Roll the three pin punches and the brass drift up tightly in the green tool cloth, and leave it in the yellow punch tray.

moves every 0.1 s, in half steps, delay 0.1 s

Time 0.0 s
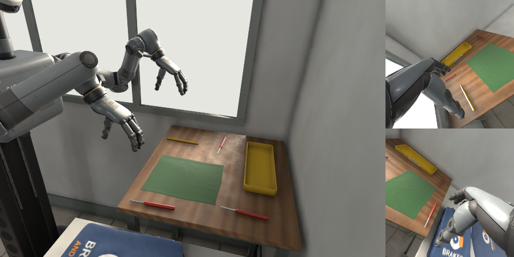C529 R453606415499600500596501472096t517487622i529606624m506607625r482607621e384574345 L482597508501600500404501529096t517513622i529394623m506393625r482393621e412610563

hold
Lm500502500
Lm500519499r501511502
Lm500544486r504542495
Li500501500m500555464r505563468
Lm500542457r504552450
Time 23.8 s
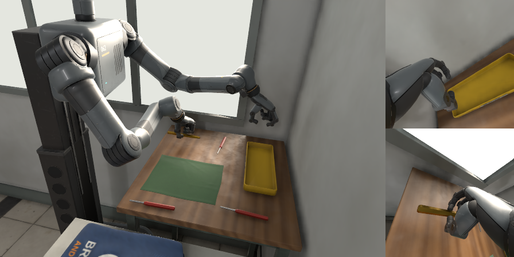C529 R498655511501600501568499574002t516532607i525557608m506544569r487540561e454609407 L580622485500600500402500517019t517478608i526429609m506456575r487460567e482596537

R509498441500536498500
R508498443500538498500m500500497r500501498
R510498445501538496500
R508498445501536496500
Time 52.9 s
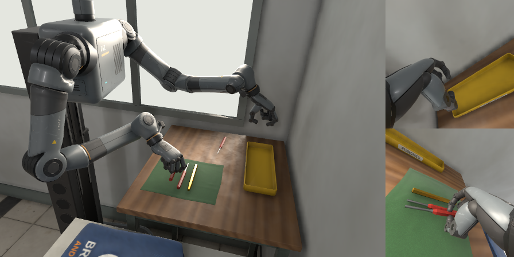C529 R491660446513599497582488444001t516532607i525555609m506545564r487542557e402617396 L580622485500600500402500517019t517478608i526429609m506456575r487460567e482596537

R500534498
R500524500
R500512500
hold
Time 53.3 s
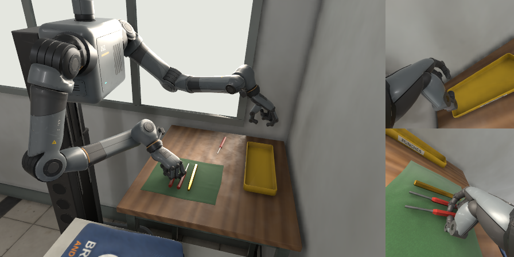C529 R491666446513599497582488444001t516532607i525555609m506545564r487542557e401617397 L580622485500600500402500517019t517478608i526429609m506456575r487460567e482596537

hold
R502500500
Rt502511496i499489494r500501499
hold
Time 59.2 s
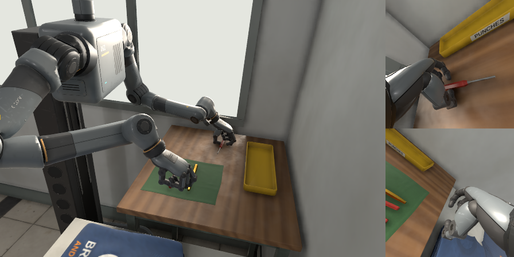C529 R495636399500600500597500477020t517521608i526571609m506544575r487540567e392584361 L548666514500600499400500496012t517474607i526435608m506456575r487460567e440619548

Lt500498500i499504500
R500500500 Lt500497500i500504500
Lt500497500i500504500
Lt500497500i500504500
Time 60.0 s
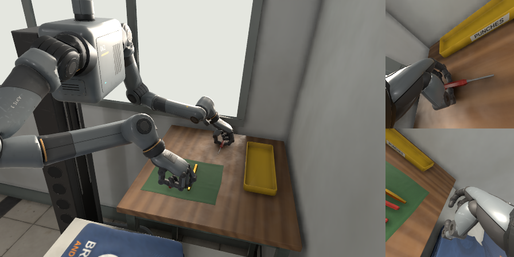C529 R495636399500600500597500477020t517521608i526571609m506544575r487540567e392584361 L548666514500600499400500496003t517469608i525443610m506456575r487460567e439619548

L500482500t501491495i499508494
L495458495m500500497r500500497
L473446474500500498500t501490496i499510495m500500497r500500497
L448448454t502490497m500500497r500500497
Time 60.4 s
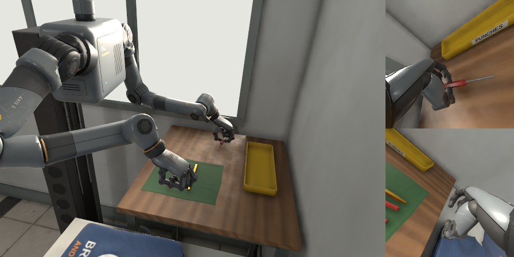C529 R495637399500600500597500477020t517521608i526571609m506544575r487540567e392584361 L547661514500600500400500496001t516468606i525444608m506456571r487460563e439619548

L430466437499498496500m500500497r500500497
L425484433499498496500t503490496m500500497r500500497e446510484
L421494430499498496500e446508482
L421496430m500500497r500499497e456502496
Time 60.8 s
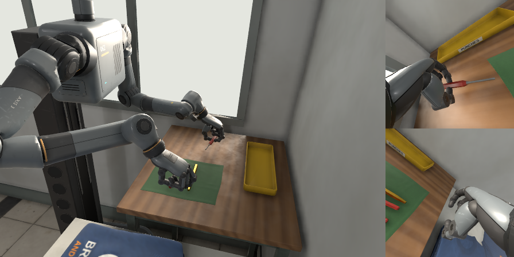C529 R495636399500600500597500477020t517521608i526571609m506544575r487540567e392584360 L532655500503600499400503495001t516468607i525445608m506456567r487460560e430621545

L421496430498498498500e465498503
L421496430499498496500e462500495
L419496428m500499498r500499499e470500496
L421494428498498498500e484500502
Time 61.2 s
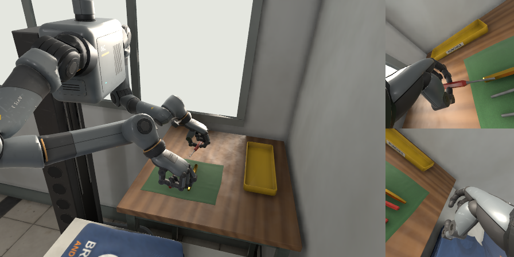C529 R495637399500600500597500477020t517521608i526571609m506544575r487540567e392584360 L514654485506600498400506494001t516468607i525445608m506456565r487459557e420621543

L421496430499498496500e479500491
L421496430e485500490
L421496430498500498500e501500492
L425500435498498498500e517502496
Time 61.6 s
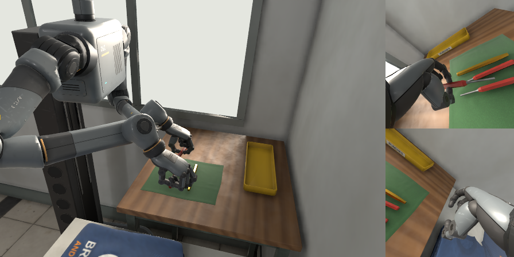C529 R495636399500600500597500477020t517521608i526571609m506544575r487540567e392584360 L497653469509600498401509492001t516468607i525445608m506455563r487458557e416621542

L442522451498498498500e513502496
L464542471e501502496
L484546488
L496540497
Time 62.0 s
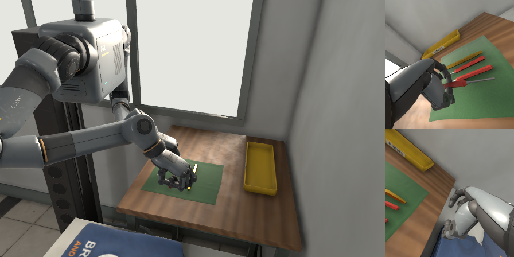C529 R495636399500600500597500477020t517521608i526571609m506544575r487540567e392584360 L486659460511599497401511491001t516468607i525445608m506455563r487458557e418621541

L500532500
L500524500
L500514500
hold
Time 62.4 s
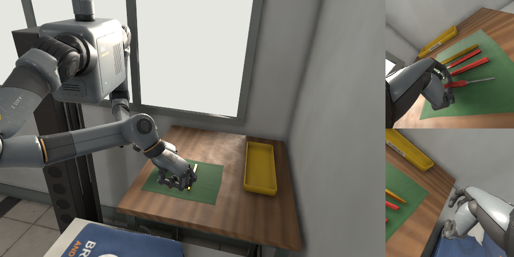C529 R495636399500600500597500477020t517521608i526571609m506544575r487540567e392584360 L486665460511599497401510491001t516468607i525445608m506455563r487458557e418621541

L500500502
hold
hold
L503496496500492500500
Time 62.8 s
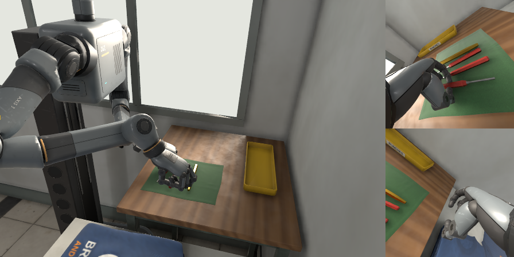C529 R495636399500600500597500477020t517521608i526571609m506544575r487540567e392584360 L486666460511599497401510491001t516468607i525445608m506455563r487458557e418621541

L505496493500484500500
L507498491500480500500
L507500491500482500500
L503502494500488500500
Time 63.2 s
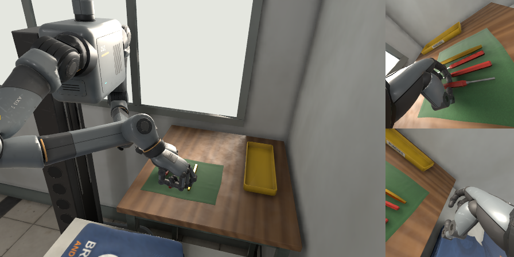C529 R495636399500600500597500477020t517521608i526571609m506544575r487540567e392584360 L487665458511599498403510480001t516468607i525445608m506455563r487458557e417622536

hold
Lt504490496r500499500
hold
hold
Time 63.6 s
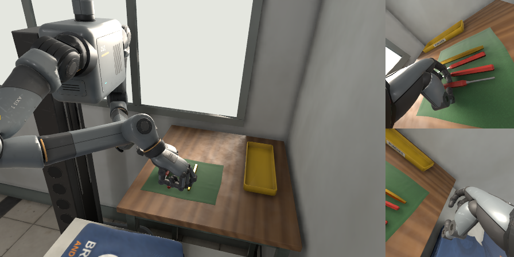C529 R495636399500600500597500477020t517521608i526571609m506544575r487540567e392584360 L487666458511599498403510476001t516468607i525445608m506455563r486457557e417622534

L500498500t503491496i499508495
L500496500t501496498i500504498
L500496500t499500500i500499500
L500492500t500501500
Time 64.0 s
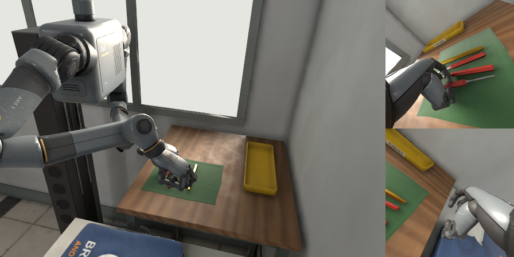C529 R495636399500600500597500477020t517521608i526571609m506544575r487540567e392584360 L487665458511599498403510477002t517468607i525444608m506455563r486457557e417622534

L500480500t500502500i500498500
L502464502t500503500i500497500m500500501
L503446508t500507500i501491500m500501505r500502504e502500502
L504434517t501509500i501487500m500500506r500503506e503500507
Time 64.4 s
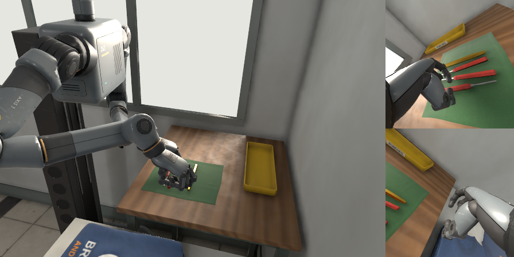C529 R495636399500600500597500477020t517521608i526571609m506544575r487540567e392584360 L488658459511599498403510476008t516472607i525440609m506455565r486457557e417622534

L506440525t501507500m500500506r500502507
L508454529m500500506r500501506
L505468523m500501505r500500504
L504480517
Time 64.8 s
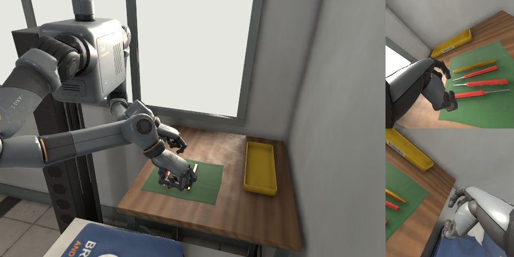C529 R495636399500600500597500477020t517521608i526571609m506544575r487540567e392584360 L489647464511599498403510477019t517478607i526429609m506456572r487460565e417622536

L503490508m500500502r500500501
hold
hold
L500500500t500500501i500499502m500500501
Lt500505507i501492510m500499511r500501505
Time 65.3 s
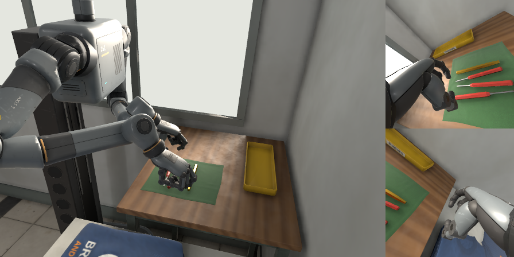C529 R495636399500600500597500477020t517521608i526571609m506544575r487540567e392584360 L489646465511599498403510477020t517479607i526429609m506456575r487460566e416621537

Lt499517515i502479516m500488532r500498526
Lt500526514i502472512m500460545r498471550
Lt500527507i502478504m500441536r496444548
Li501489500m500449517r495443528
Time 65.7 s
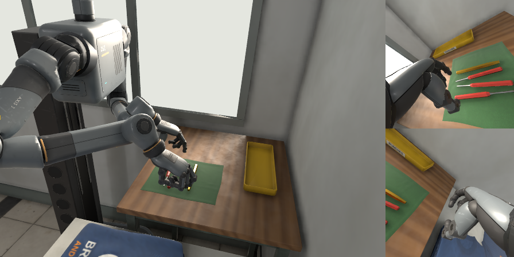C529 R495636399500600500597500477020t517521608i526571609m506544575r487540567e392584360 L489646465511599498403510477064t516499623i528403625m506434616r487449607e416621537

Li500496500m500477503r497463506
Lt500504499i500496499m500490499r498481498
Lr499490498
Lm500496500
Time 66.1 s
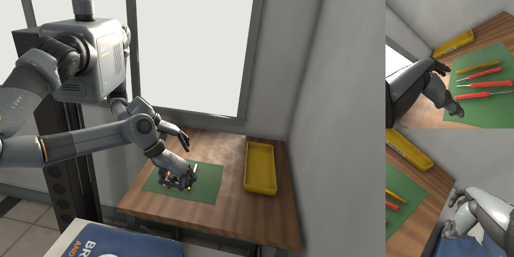C529 R495636399500600500597500477020t517521608i526571609m506544575r487540567e392584360 L489646465511599498403510477096t517512622i529396624m506395624r482397622e416621537

Ri500501501
Rt500496507i500507509m500501510r500499504 Lr500499500
Rt500484514i501520515m500508529r501499521
Rt500473514i502526513m500535546r499523547
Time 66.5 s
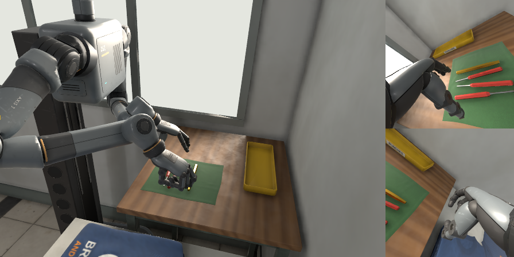C529 R495636399500600500597500477024t517519612i526576616m506543581r487539569e392584360 L489646465511599498403510477096t517513622i529396624m506393625r482393621e416621537

Rt500471507i502525504m500555538r496558549
Rm500549520r495560531
Ri501507498m500528503r496541508
Rm500515499r498520498
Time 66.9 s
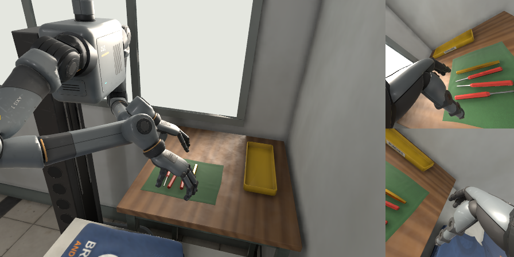C529 R495636399500600500597500477095t517489622i529604624m506596625r483593623e392584360 L489646465511599498403510477096t517513622i529396624m506393625r482393621e416621537

Rr499510499
Ri500501500
hold
hold
hold
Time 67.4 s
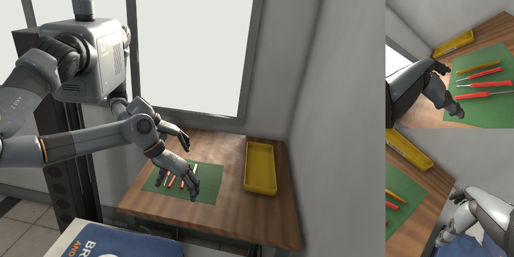C529 R495636399500600500597500477096t517487622i529607623m506607624r482607621e392584360 L489646465511599498403510477096t517513622i529396624m506393625r482393621e416621537

L500500502500502500500
L497504506501508504500e489498505
L492510513503518510500e473496508
L487514522502528514500e458492514
L485514532502538516500e445486520
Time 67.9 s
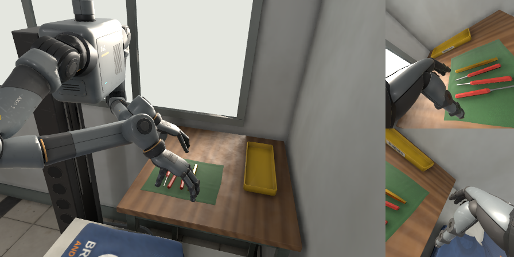C529 R495636399500600500597500477096t517487622i529606623m506607624r482607621e392584360 L488647466507600499402507483096t517513622i529396624m506393625r482393621e414621538

L484510538502544512500e436482521
L486504540501542506500e435480519
L490500541500538502500e441478518
L493496537500532498500e449478515
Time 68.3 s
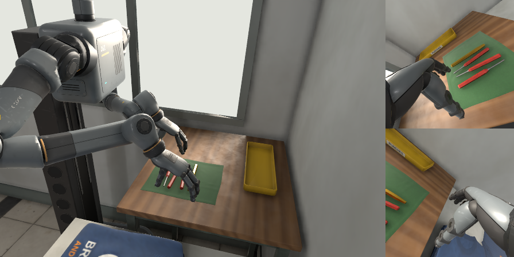C529 R495636399500600500597500477096t517487622i529606623m506607624r482607621e392584360 L485649474498600499401498514096t517513622i529396624m506393625r482393621e401617542

L496496528501524496500e462484511
L498496516501512496500e479490505
L499498506e492496501
hold
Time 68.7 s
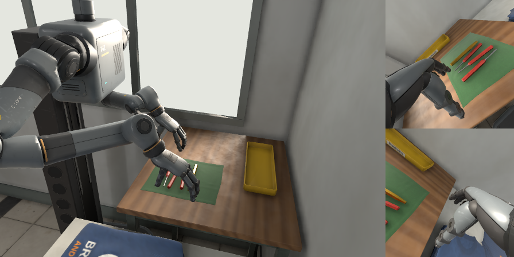C529 R495636399500600500597500477096t517487622i529606623m506607624r482607621e392584360 L484648480500600500405500532096t517513622i529396624m506393625r482393621e393614544

hold
hold
hold
R488506514t500510502i499490502m500495501r500495500 L500510500t500489502i500504501m500505500r500505500
R476514529500498500500t500516502i499485502m500489501r501490500 L500518500t500484502i499510501m500510500r501511500
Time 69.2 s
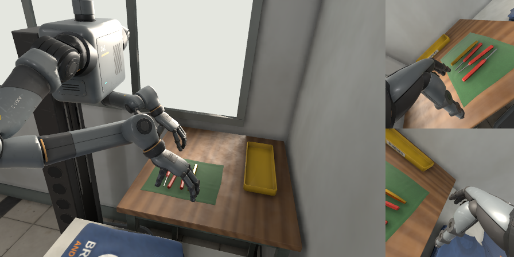C529 R495636399500600500597500477096t517487622i529606623m506607624r482607621e392584360 L484648480500600500405500532096t517513622i529395624m506393625r482393621e392614544

R463522545t500516501i499485501m500488500r501489500 L500514502502500500500t500483501i499510500m500512500r501512500
R453528560500498500500t500511500i499489500m500489500r501489500 Lt500488500i499508499m500512500r501512500
R446532567t500510500i499489500m500489500r501489500 Lt500489500i499508499m500512500r501512500
R444532569500498500500t500513500i499489500m500488500r501489500 Lt500487500i499511500m500512500r501512500
